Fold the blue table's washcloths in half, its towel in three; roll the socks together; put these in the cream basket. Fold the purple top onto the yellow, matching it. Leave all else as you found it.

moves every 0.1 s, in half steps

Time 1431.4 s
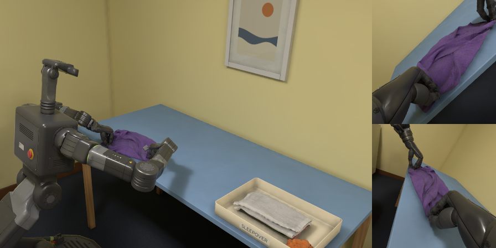C523 R461729659476594524470469590000t514539625i522548625m502548626r487547621l472549609e464687552 L397730704513599508418516446000t515464626i522451625m504451626r487452622l472451610e309693738

Lt502479492i498511495m501506497
Lt503468485i497517492m501509495
Lt504464483i497518491m501510495
hold
hold
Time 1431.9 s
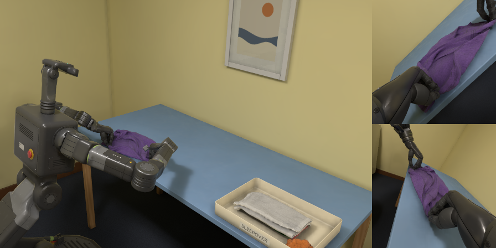C523 R461729659476594524470469590000t514539625i522548625m502548626r487547621l472549609e464687552 L397730704513599508418515445000t515462625i522450625m505452625r488453622l472451609e309693738

L498490500502500498500
L498476502504502496500e498484504
L500468504504502494500
L502466506504502492500
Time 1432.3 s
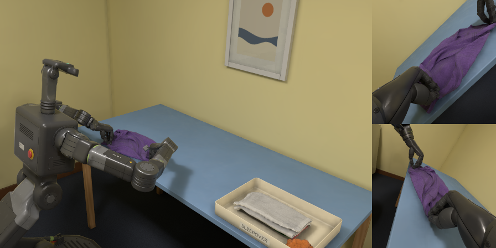C523 R461729659475594524470469590000t514539625i522548625m502548626r487547621l472549609e464687552 L397726704515598510418518446000t514461625i522450625m505452626r488453622l472451609e309690738

L506466510506500488500
L508468512510500486500
L512472516512500484500
L512476516510500484500
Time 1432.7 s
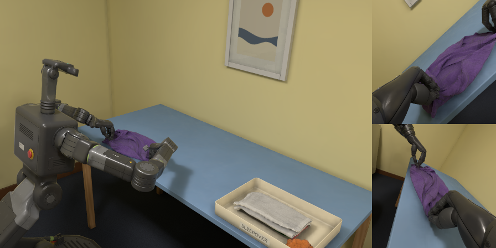C523 R461729659476594524470469590000t514539625i522548625m502548626r487547621l472549609e464687552 L399720707524596516419528448000t514461625i522451625m505452626r488453622l472451609e308689738

L508484512506500488500
hold
hold
hold
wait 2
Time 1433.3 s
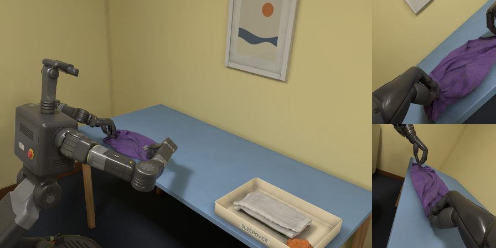C523 R461729659476594524470469590000t514539625i522548625m502548626r487547621l472549609e464687552 L401719709529594518421534449000t514461625i522451625m505452626r488453622l472451609e306690738

hold
L498500498
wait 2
L498498500
hold
L502494504502500498500
L508488512506500494500
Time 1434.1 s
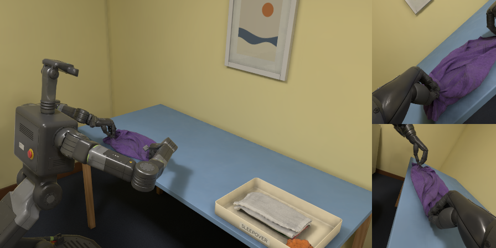C523 R461729659476594524470469590000t514539625i522548625m502548626r487547621l472549609e464687552 L401718709529594519421535449000t514461625i522451625m505452626r488453622l472451609e306690738

L512484518508500490500
L512486520508500488500
L512490520508498488500
L514494520508500488500e494500500
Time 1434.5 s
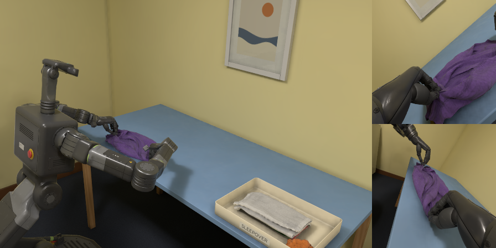C523 R461729659476594524470469590000t514539625i522548625m502548626r487547621l472549609e464687552 L404716713536590524424543451000t514461625i522451625m505452626r488453622l472451609e305690738

L514496520506500488500
L514498522506500488500
L514502524506500488500
L514504522508500488500
